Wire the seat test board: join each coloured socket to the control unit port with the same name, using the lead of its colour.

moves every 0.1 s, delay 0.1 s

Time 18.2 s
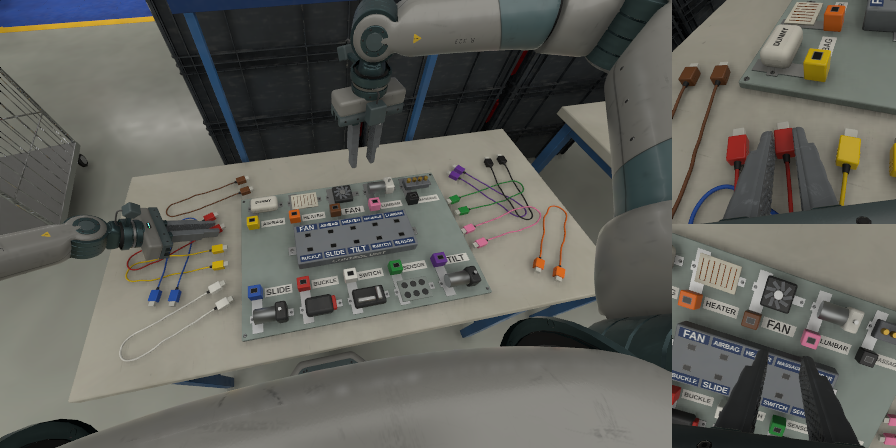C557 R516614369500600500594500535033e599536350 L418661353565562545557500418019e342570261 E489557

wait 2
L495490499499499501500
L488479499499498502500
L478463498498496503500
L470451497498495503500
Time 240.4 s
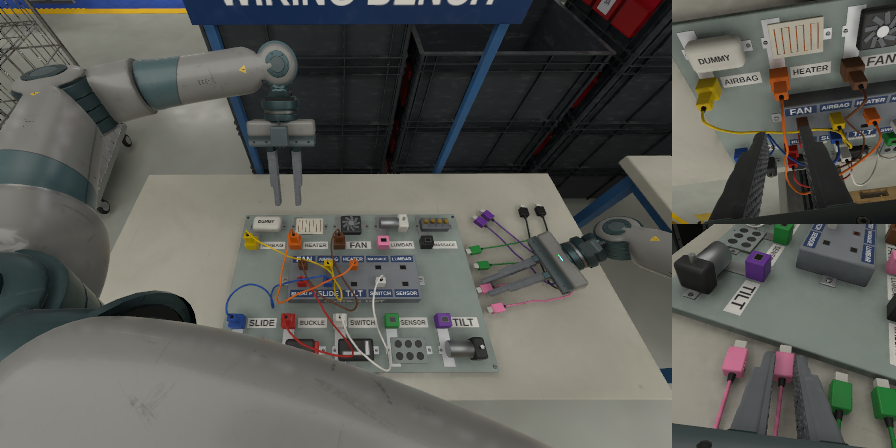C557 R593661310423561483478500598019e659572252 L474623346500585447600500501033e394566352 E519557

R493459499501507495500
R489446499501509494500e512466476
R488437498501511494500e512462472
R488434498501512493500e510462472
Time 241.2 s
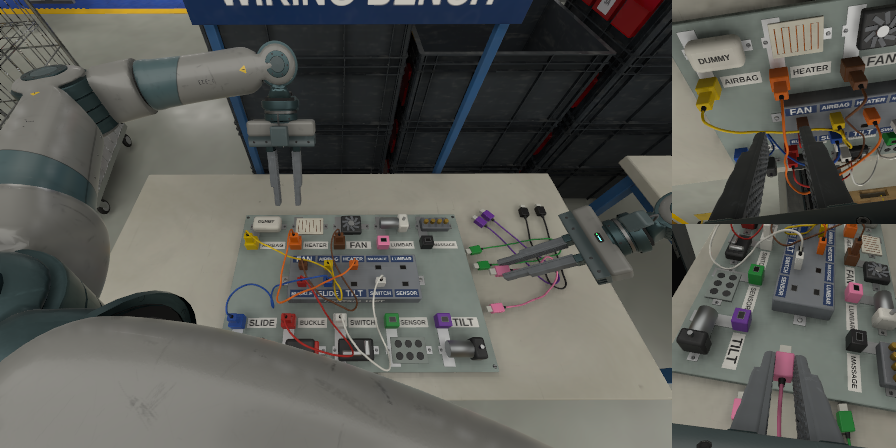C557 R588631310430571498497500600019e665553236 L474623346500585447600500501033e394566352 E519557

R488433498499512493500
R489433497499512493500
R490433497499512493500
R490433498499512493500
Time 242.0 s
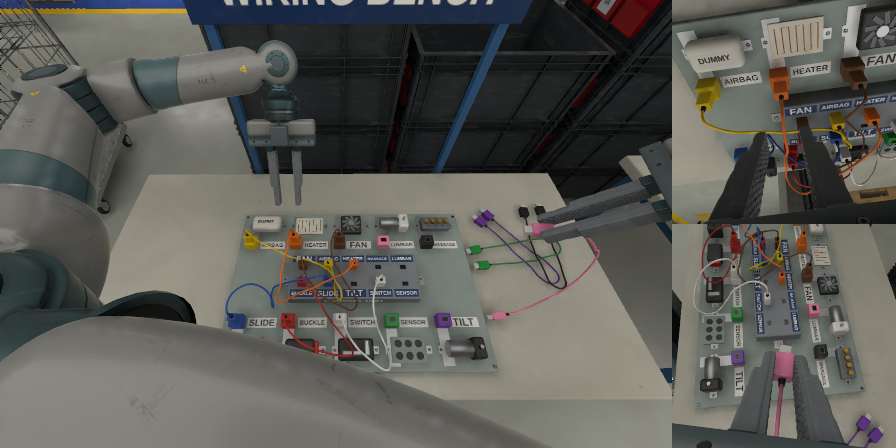C557 R582589309444582514524500597019e665535228 L474623346500585447600500501033e394566352 E519557

R490439497497512493500
R491444498497512493500
R492451499497512493500e489463512
R494456500497512493500
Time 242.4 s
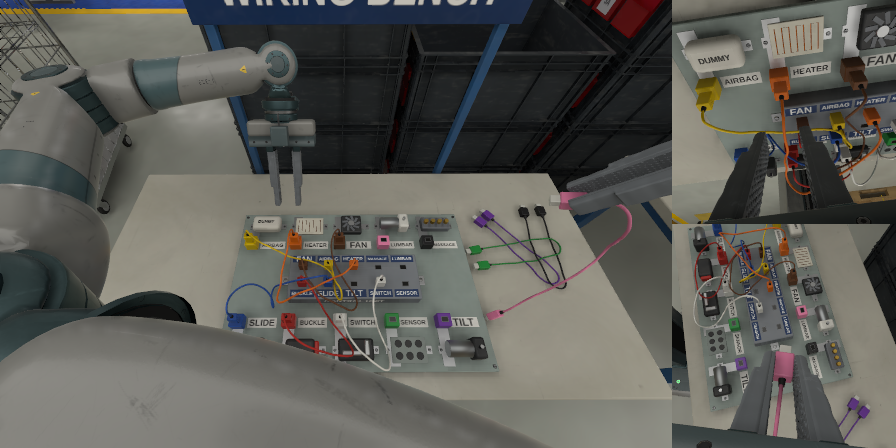C557 R579569308453586518537500593019e663523230 L475623346500585447600500501033e395566352 E519557

R497458501497512493500
R499459502496512493500
R500458504496512493500
R499457506496512493500e481462516 L500498499500500500503
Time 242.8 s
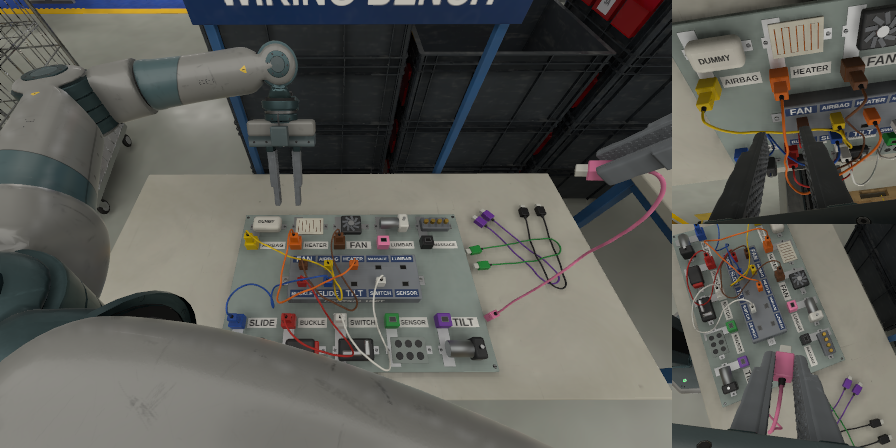C557 R578557309461590521547500588019e659512233 L475623346500585447600500501033e395566352 E519557

R495459509496512493500e478460518 L501489499500499500500
R492463511496512493500e475459521 L505478498500498500500
R488475514495512493500 L516466496500497500500
R486487516495512494500 L530461494500496500500
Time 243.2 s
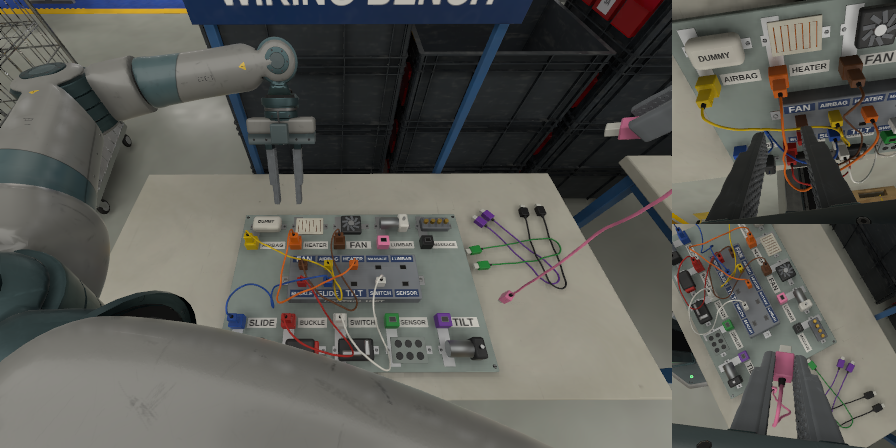C557 R577543312472594520560500580019e653500238 L475621346500585447600501502036e395565352 E519557

R484497518495512494500 L546466491500496500500
R484501518495512494500 L558477489500496500504
R483503519495512495500 L566488488500495500500
R483503518495512495500 L568495487500495499500e557498520
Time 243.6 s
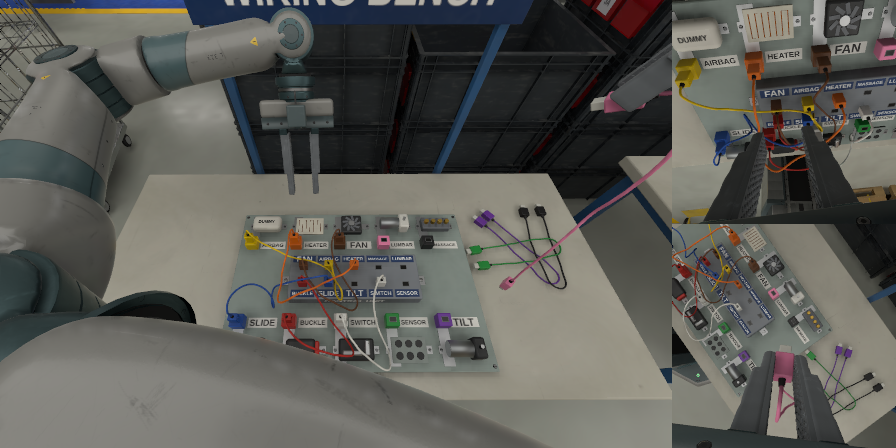C557 R573540318481597518570501572019e645491247 L487611344502585447600501506040e404561357 E519557

R482503518495513495500 L569499486500495499500e556501517
R482503517495512495500 L568501486500495499503
R483503517494512495500 L568503486500495500500
R484504517494512495500e469483529 L569505486500495499500
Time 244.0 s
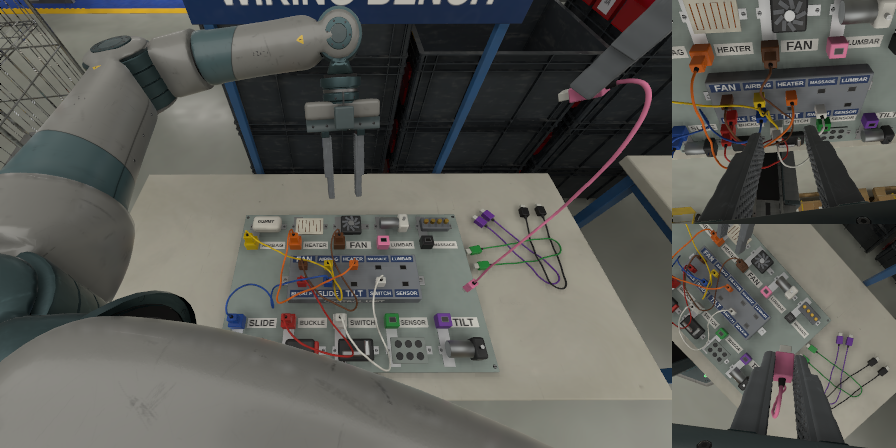C557 R567541324489598514579501561019e636484256 L508610340505585447599501511043e421561363 E519557

R487505516494512496500e470485527 L569507486500495499500
R489504513494512496500e473487524 L569508487500494499500
R493504509494512496500 L568510487500494499500
R497505506494512496500 L567513487501495500503
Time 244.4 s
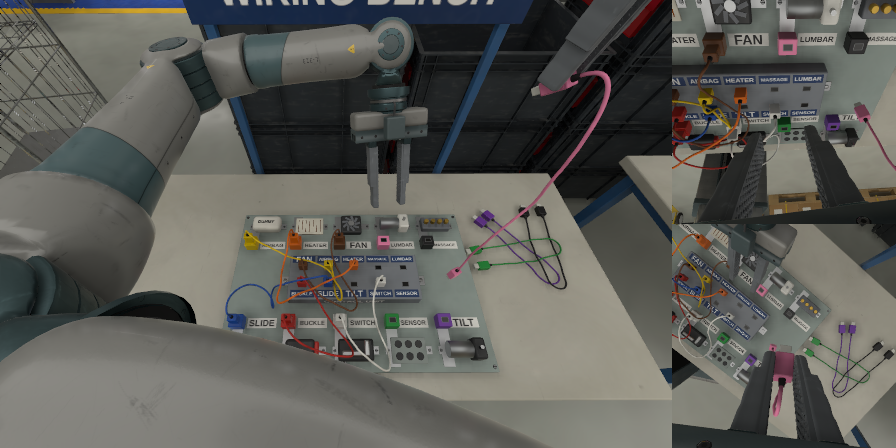C558 R563543329495600508586501551019e627479264 L530612336508585447599501516043e441563365 E519557

R500515504495511497500 L566519487501495500500
R501525502496508498500 L562524487501495499500
R501532500497505499500 L554531489501495499500
R500533499 L543535491500495499500
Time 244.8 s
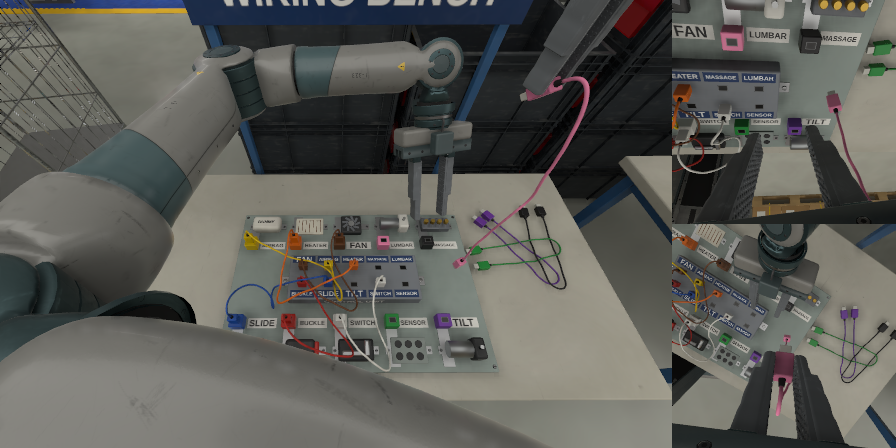C557 R562547331499600502592500540019e623478269 L551617332510585448598501521046e459565364 E519557

R499528499 L531533494
R498522499 L520526496500497499500
R498514499 L511516497
hold
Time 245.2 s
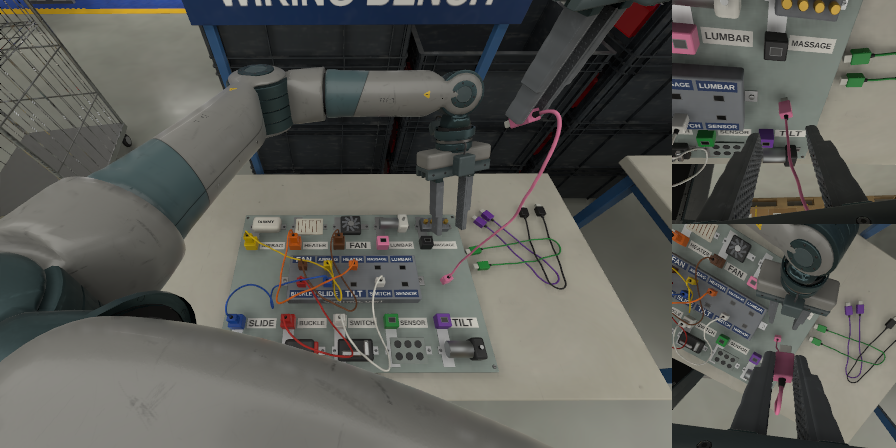C558 R562557331499600500593501538019e623481272 L563628330513585448597501525046e469571361 E519557

hold
hold
hold
hold
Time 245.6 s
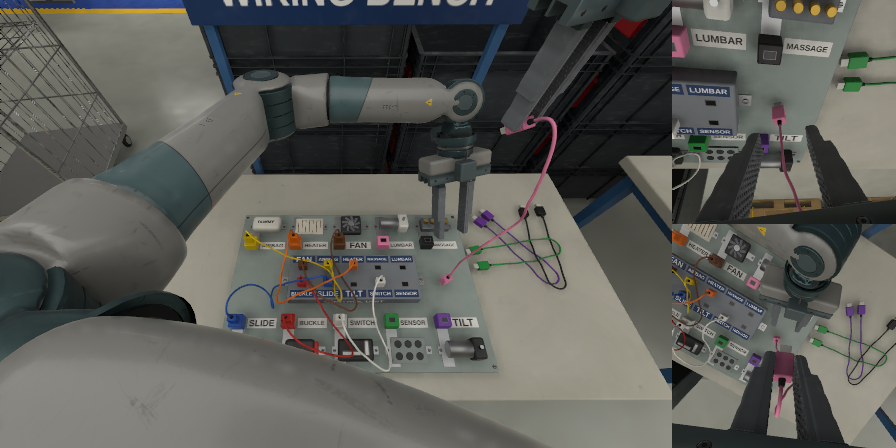C557 R562559331499600500593500538019e624482272 L564630330514585449597500526046e470572360 E519557

hold
L499505495501500500500
L499513489
L500524480502500501500
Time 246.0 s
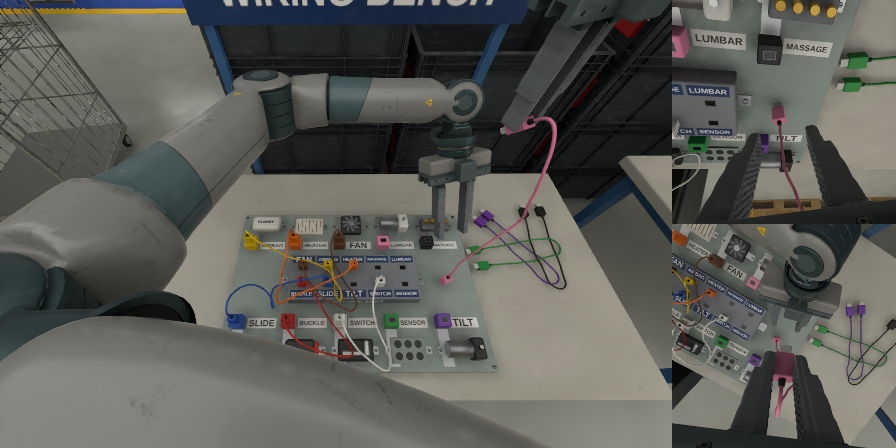C557 R562559331499600500593501538019e624482272 L564630330514585449597500526046e470573360 E519557

L501533474503500501500
L502539471504500501500
L502542471
L503540474503500500500
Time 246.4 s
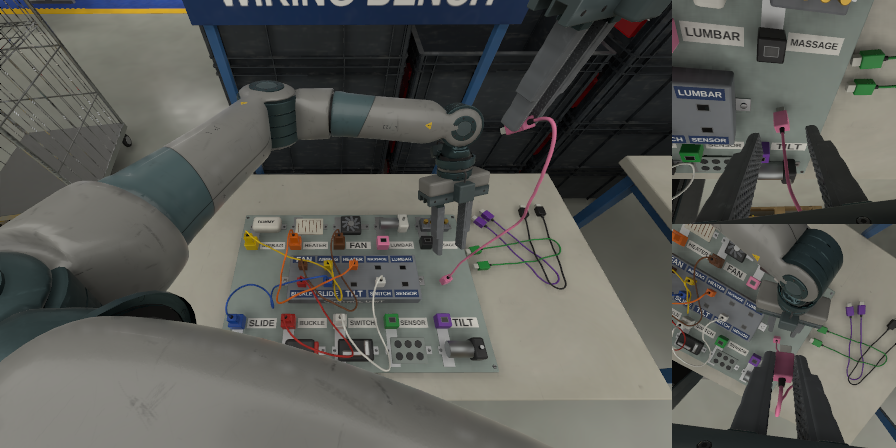C557 R562559331499600500593501538019e624482272 L565640323513586451597501526046e471577359 E519557

L503537477
L503530482
L502522486
L501513492
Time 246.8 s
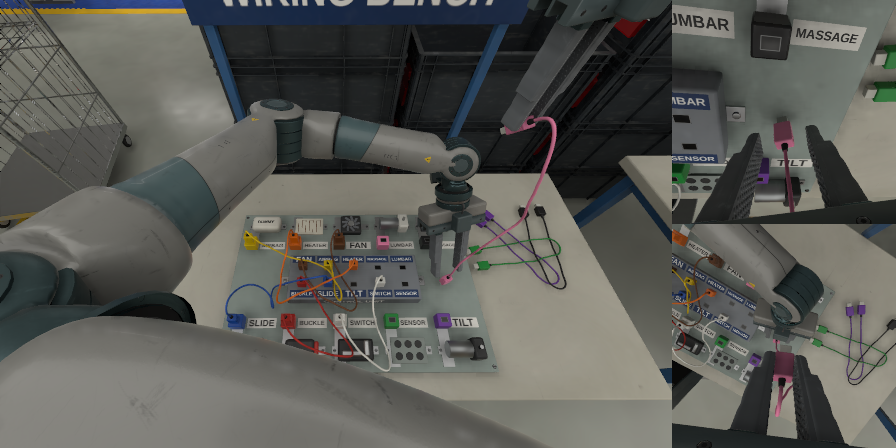C557 R562559331499600500593501538019e624482273 L566652315512587453597500526046e474584356 E519557

hold
L499502498
L499500499500500500460
L499499499500500500460
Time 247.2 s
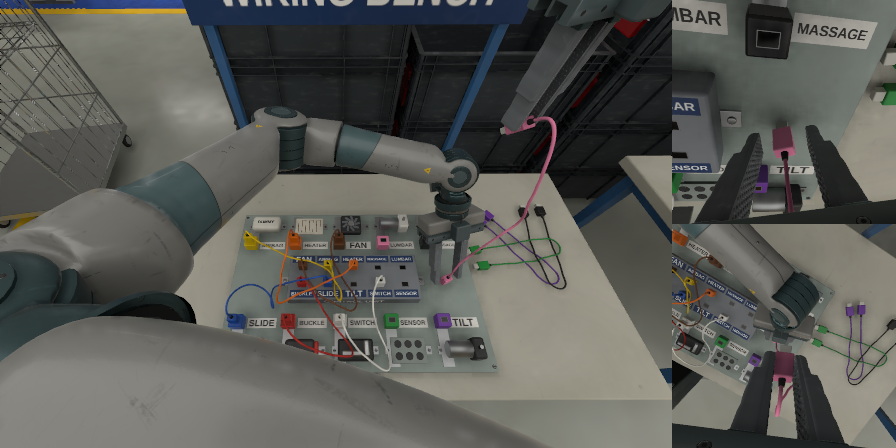C557 R562559331499600500593501538019e624482273 L567655313513587453597500526046e474586355 E519557

L499499499500500500460
L499499499500500500481
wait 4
L497487500
R499500497499500499500 L495474500
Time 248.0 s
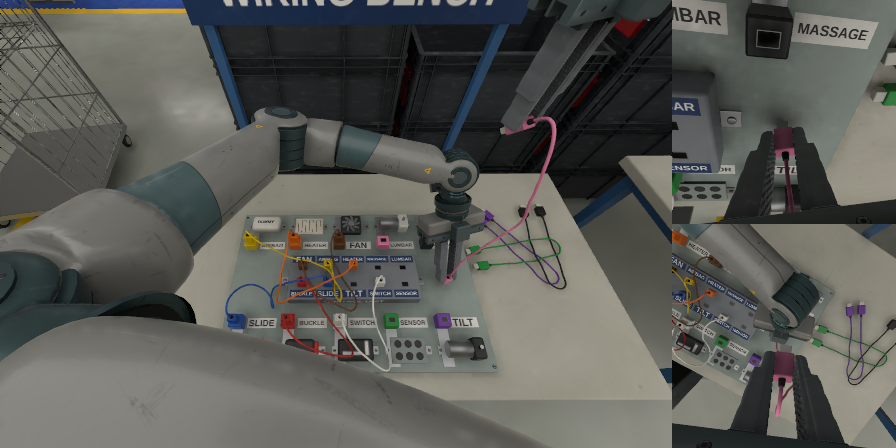C557 R562559331499600500593501538019e624482273 L567655313512587453597500526019e475586355 E519557

R500505491498501499500e498499500 L493454502500502500500
R502511481496503498500 L489440502500504500500
R505521469493505497500 L485430505500505500500
R507529458490506496500 L479428506499506500500
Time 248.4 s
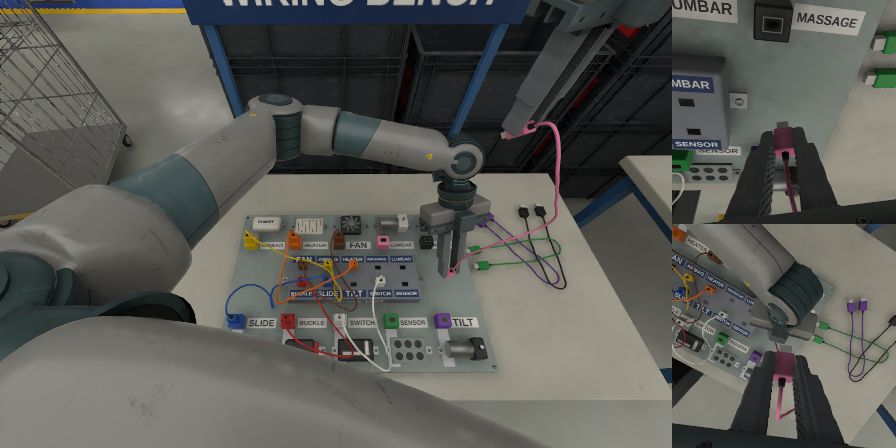C558 R563561329500600498593500537019e624481272 L565644314512588453597500525019e473580358 E519557

R506538454488507496500 L468435510499506500500
R501545456487507496500 L456445515498506500500
R492551467487508496500e492514527 L443461519498506500500
R483555480487508496500e481518541 L434476522498506500500
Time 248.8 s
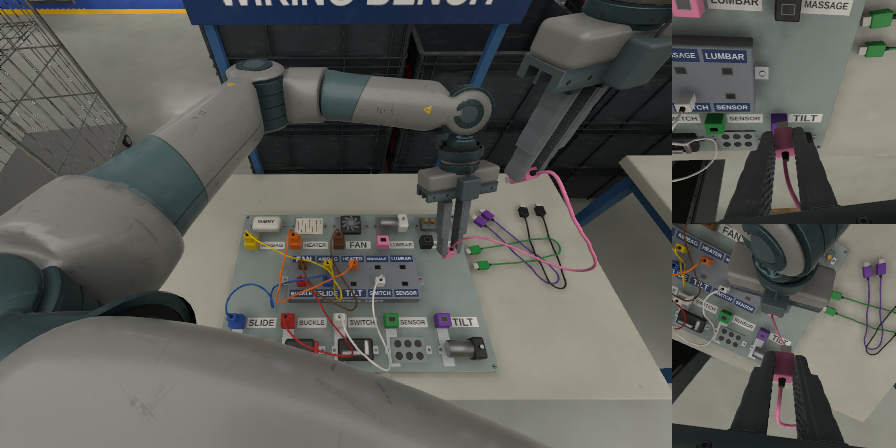C557 R565569318503599489595500531019e625483273 L559625317510587453598500520019e466568363 E519557

R475556494487508496500e472522552 L429490524499506500500
R470557503487507496500e466530559 L427499525499506500500
R468556510487507497500e463536560 L427505525499506500500
R467555513488507497500 L427508525499506501500
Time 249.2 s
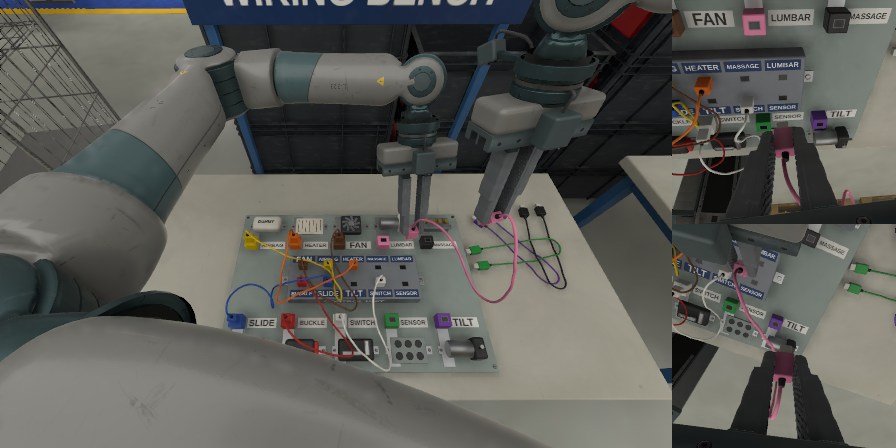C557 R559589312506596472598500522019e619490287 L536618325507587451599499513019e447565365 E519557

R468555515488508498500 L428510524499506501500
R469556514488508498500 L429511524499506501500
R473558513488508499500 L434511522499506501500
R476560511488507499500 L441510520500505500500
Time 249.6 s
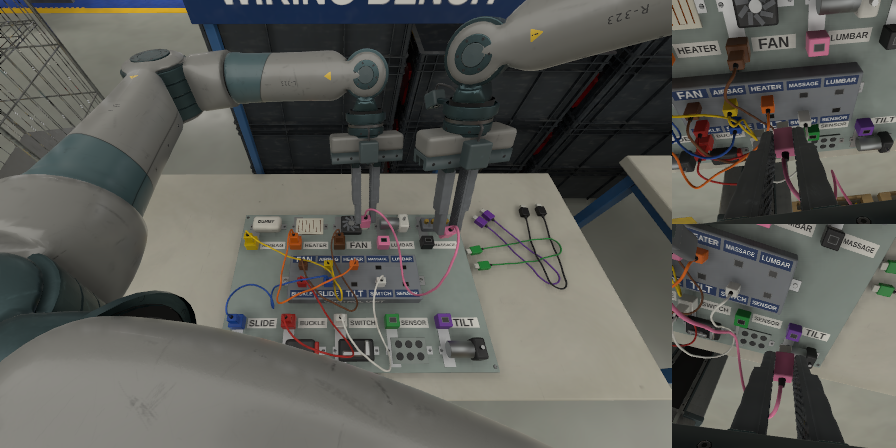C558 R549607317506591458599500514019e607503304 L514621333504586449600499507019e427566363 E519557

R482562508488507499500 L453508515500504500500
R487563504488507499500 L465506511500503501500
R492560501489507499500 L478504506
R496555499491506500500e494565515
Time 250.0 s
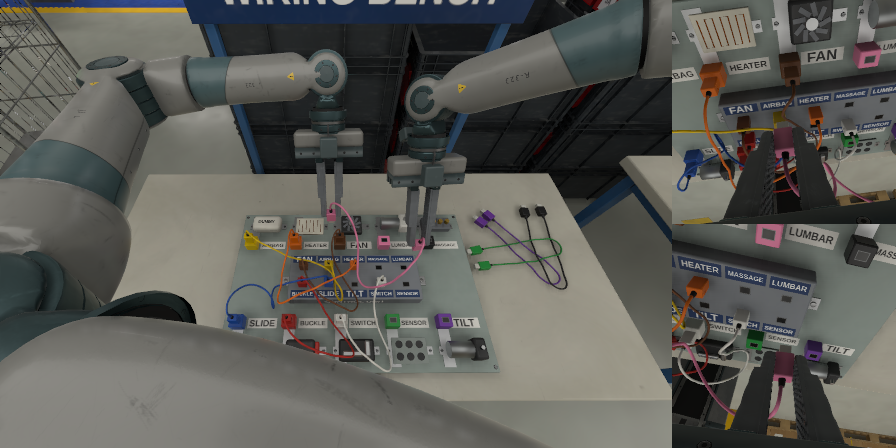C558 R543626320504583445600500506019e599522316 L497624339502586449600499502019e413567359 E519557

R499544499e499555509 L497500500500501500500
R500533498e500540505
R500520498
hold
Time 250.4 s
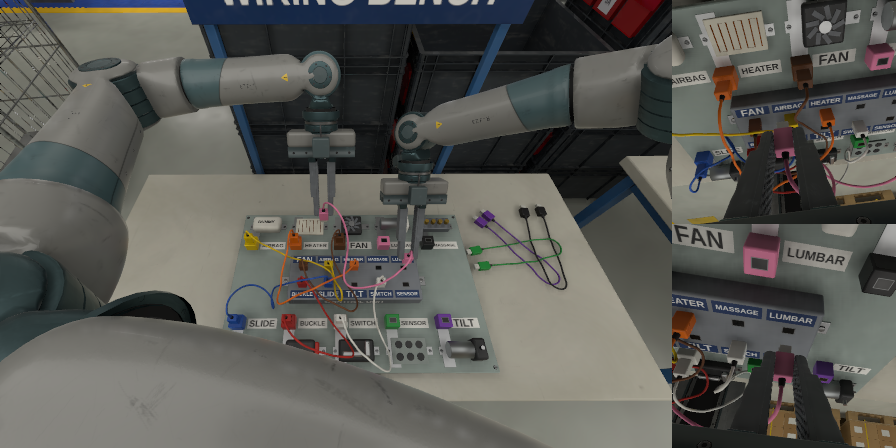C558 R542642320501579438600500501019e597540320 L494625339500586449600500501019e411567358 E519557

hold
hold
hold
hold
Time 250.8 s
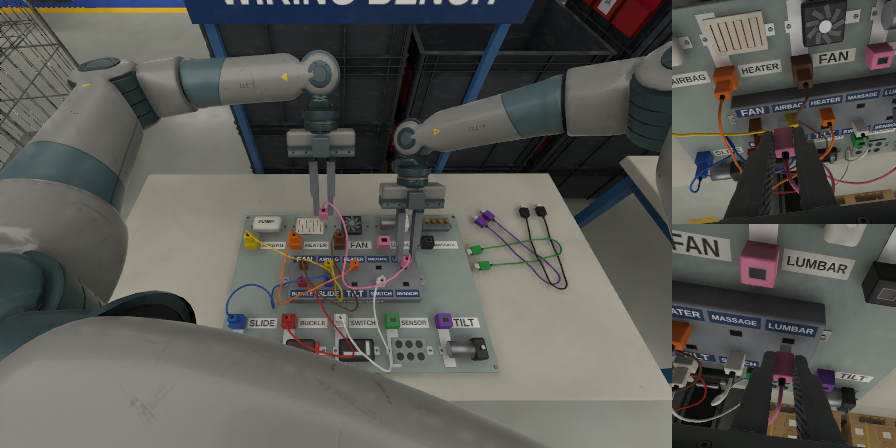C558 R541644320501579438600500501019e597542320 L495624340501586449600500501019e411567358 E519557

hold
R501499499
R502499498 L502499498
hold
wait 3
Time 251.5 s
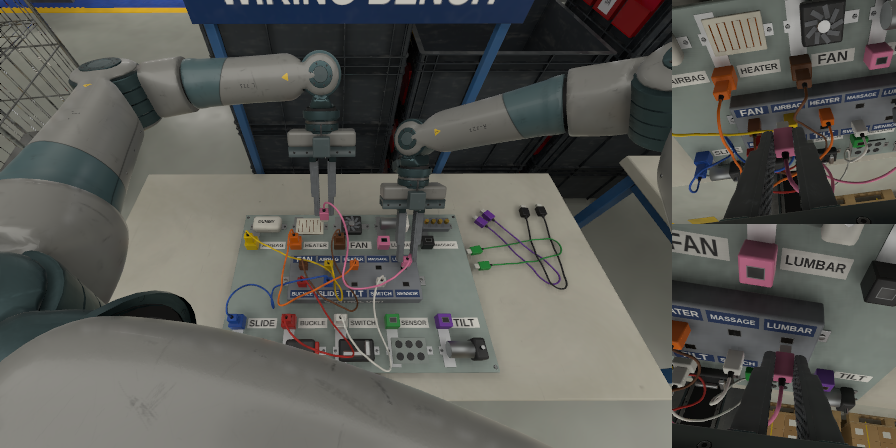C558 R542644320500579438600500501019e598542320 L495624340501586449600500500019e411567358 E519557

hold
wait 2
R501503499
R501506499
R501510499
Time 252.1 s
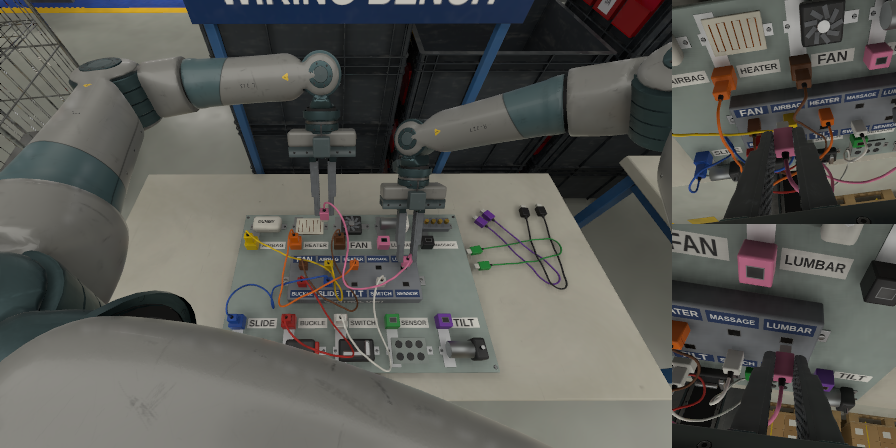C558 R542644320500579438600500501019e598542320 L495624340501586449600500500019e411567358 E519557

R501512499
R500516499
R500518499
R500516499
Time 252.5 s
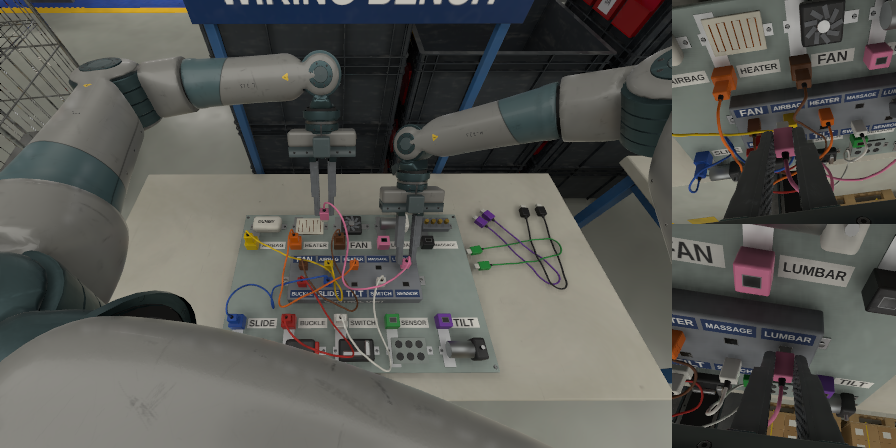C558 R542648320501579438600500501019e597545320 L495624340501586449600500500019e411567358 E519557

R501512499
R501504499
R501498499
R501497499
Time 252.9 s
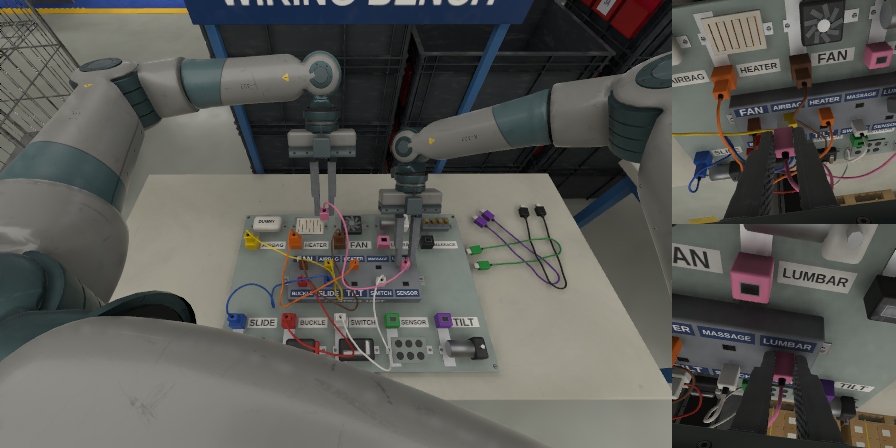C557 R542649321501578437600500501019e596547321 L495625340501586449600500501019e411567359 E519557

hold
hold
L500498498
hold
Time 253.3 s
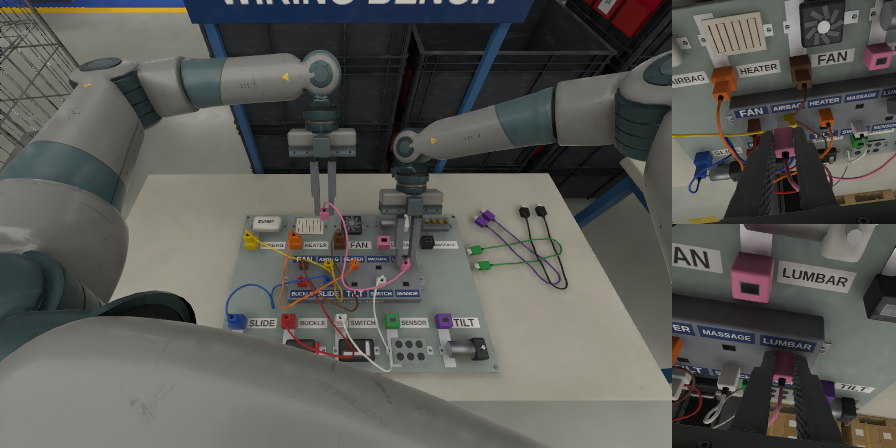C558 R542649320500579438600500501019e597546320 L495624340501586449600500500019e411567358 E519557

hold
R500497499500500500514
hold
hold
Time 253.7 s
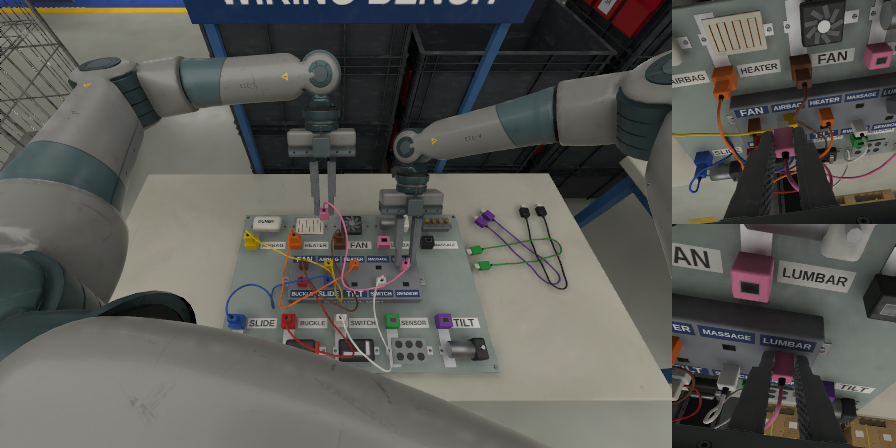C558 R542649320500579439600500501022e597545320 L495624339501586449600500500019e411567358 E519557

hold
R501498499
R501489503
R501477508501500500503
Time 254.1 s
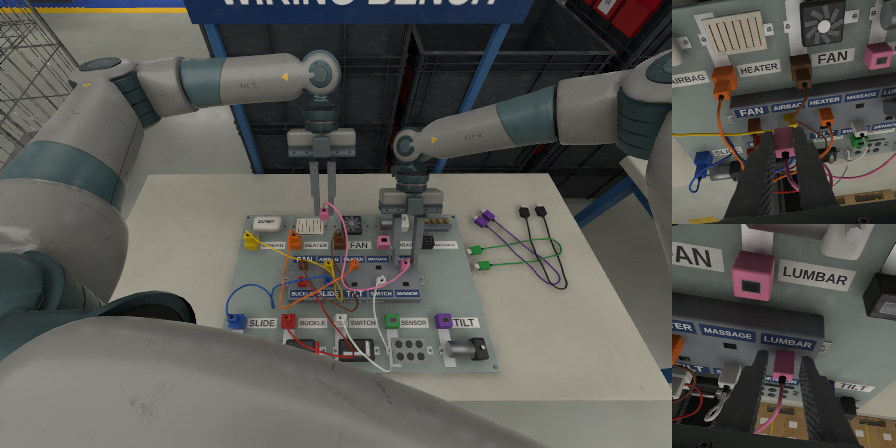C558 R542649320500579439600500501033e597545320 L495624340501586449600500500019e411567358 E519557

R501460513505499500500
R501446515510497500500e504452493
R503436514516495500500e509435486
R505432511521493501500
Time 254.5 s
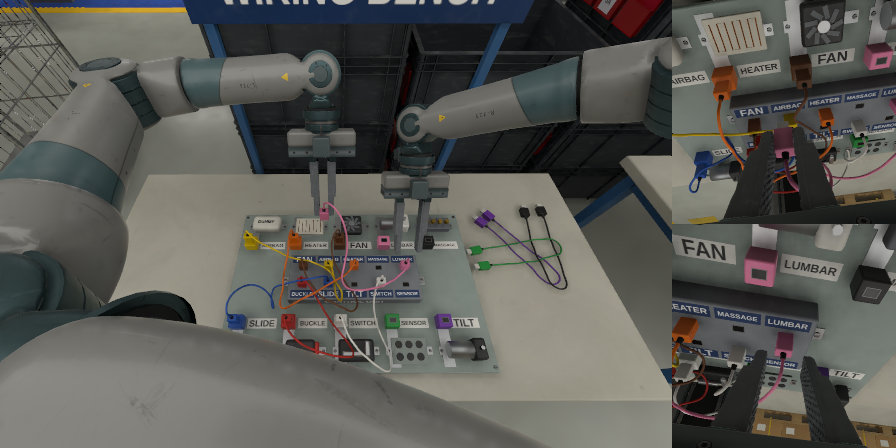C558 R542636324501583444600500502036e598537319 L495624339501586448600500500019e411567358 E519557

R512434510523492502500
R521439512524492503503
R534452518524492503500
R546465524524492503500
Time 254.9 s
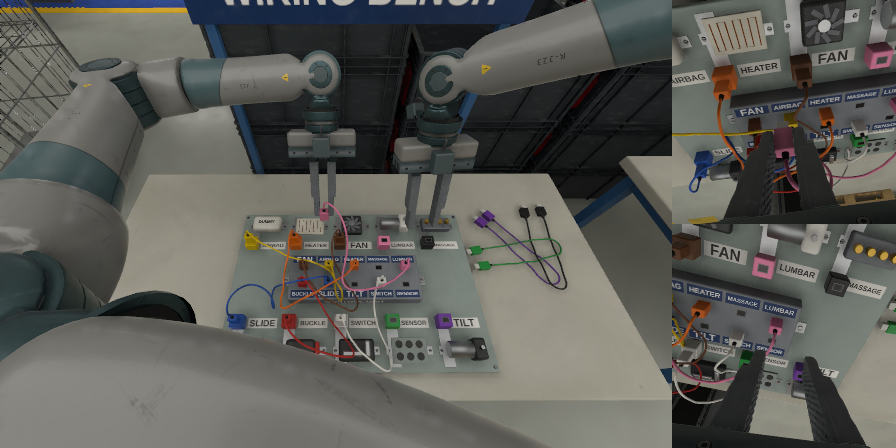C558 R546616329503594466599500511039e605515311 L495625340501586448600500501019e411567358 E519557

R554479528524491504500
R558488530524491504503
R560495531524492505500e554500455
R560500531524492505500e554507454 L502498498
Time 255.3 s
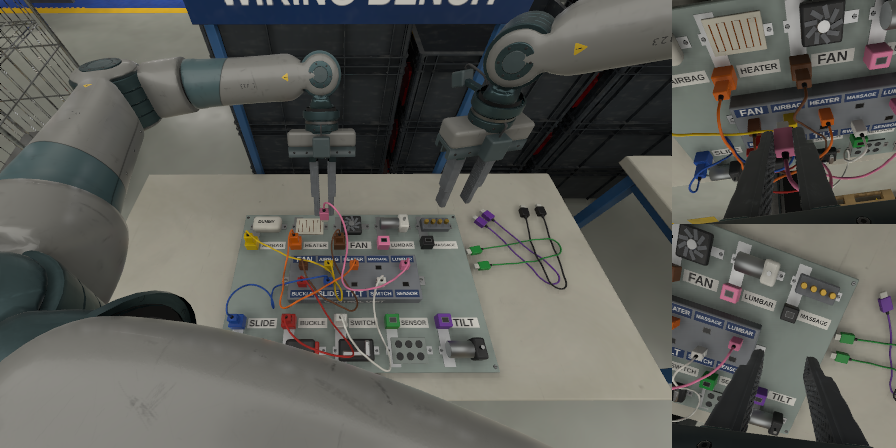C558 R562610338501600492598500520042e620506297 L495625340501586449600500501019e411567358 E519557

R560504531524492506500e555516452 L511495498
R560508531524492506500e555528452 L522490499
R559513531524492507500e558544449 L540483499
R559518530524492507503e555554449 L554478499
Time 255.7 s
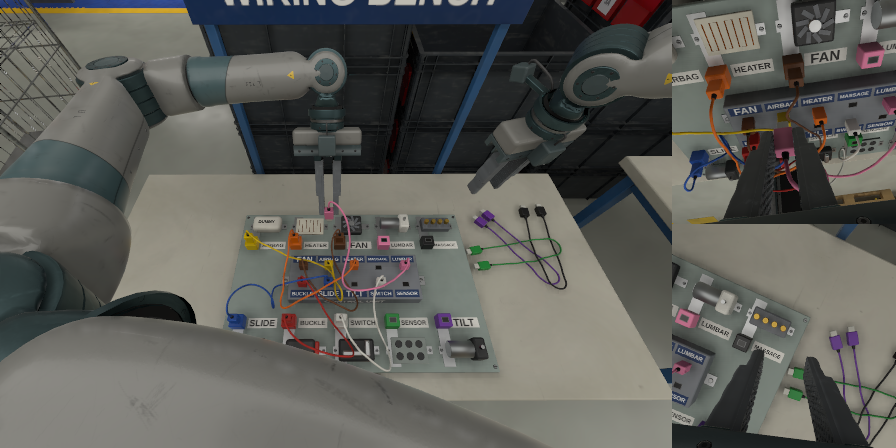C557 R581611349494598518596501529042e637509282 L499623340501586449600500500019e414567359 E519557

R556526528524492508500e548557451 L564477499
R553533526524492508500 L568480499
R545542522524492509500 L564497499
R536550518524492509500 L557517499
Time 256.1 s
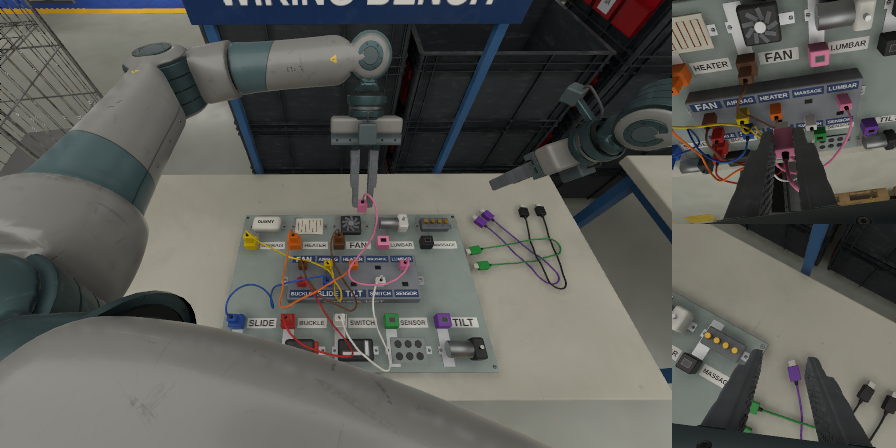C557 R598620358483590541593501537045e653526266 L518617340500586448600500500019e430564364 E519557

R528557514524492510500e518559473 L541541499
R520559510523492510500e513559479 L525555499
R514551506519493509500e507552485 L511553499e513525495
R508539503514495507500 L504543499e506524495
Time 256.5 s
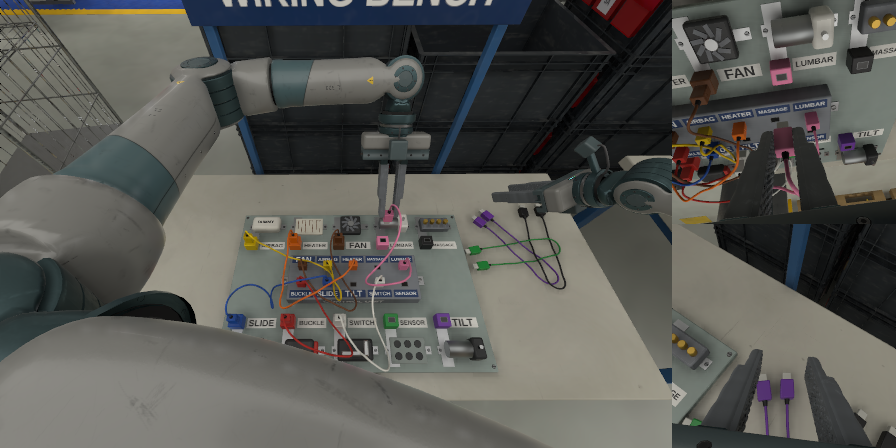C557 R607638363469575559589501546045e659544256 L531629340500586448600500500019e445569364 E519557

R505528503511497505500 L501532499
R504524502509498504500e500532494 L500527499
R504524502507498504500e499543491 L499526499
R504524502506499503500e499548485 L500525500
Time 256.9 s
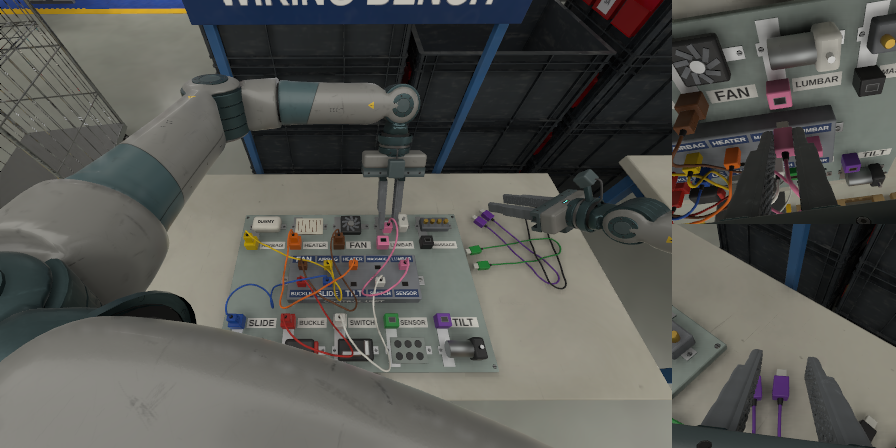C557 R610647364462565566587500550045e661555253 L532640340500586448600500500019e447575363 E519557

R503518501 L500519499
L499511500
L498504500
hold
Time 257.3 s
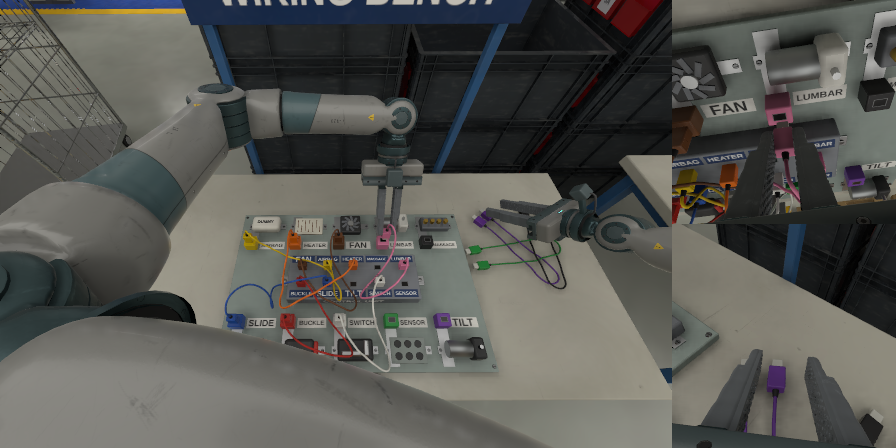C557 R611653364460561568586500550045e660567249 L532646340500586449600500500019e448579362 E519557

hold
hold
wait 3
R496498500 L497499500
R495498500
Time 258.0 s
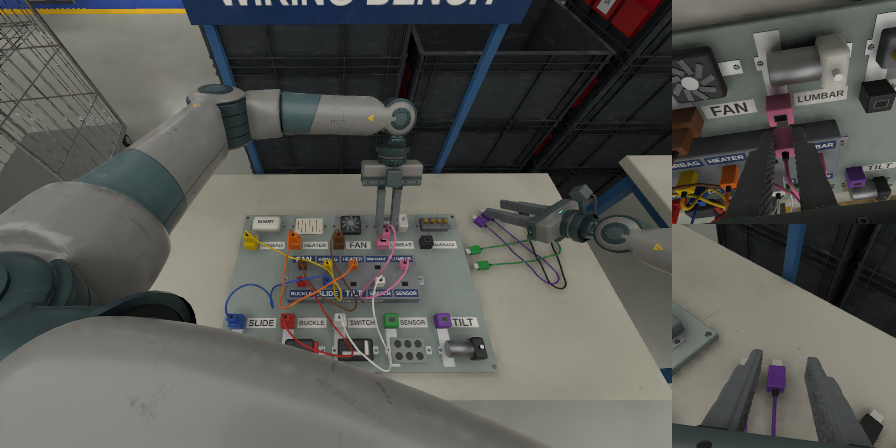C557 R611654364460561568586500550045e660567249 L532646340500586449600500500019e448579362 E519557

hold
hold
hold
hold
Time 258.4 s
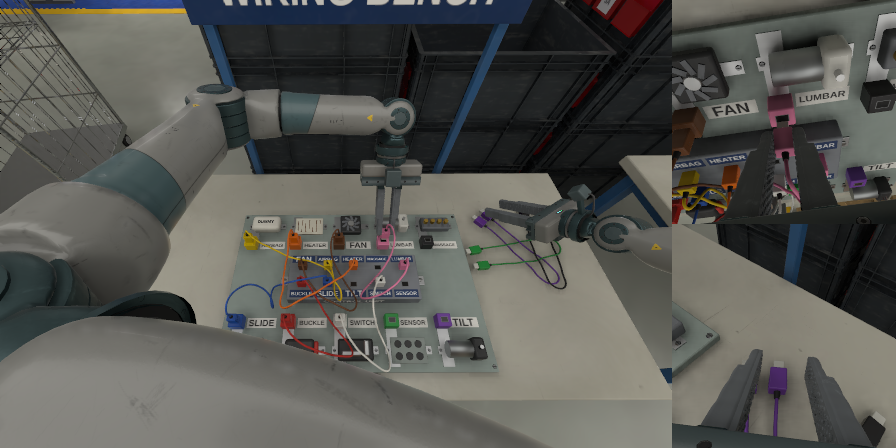C557 R610653365460561568586500550045e660567250 L532646340500586449600500500019e447579362 E519557

L499502499499500500500
L499505499
R498498499 L499509499
L499511499
L499516499
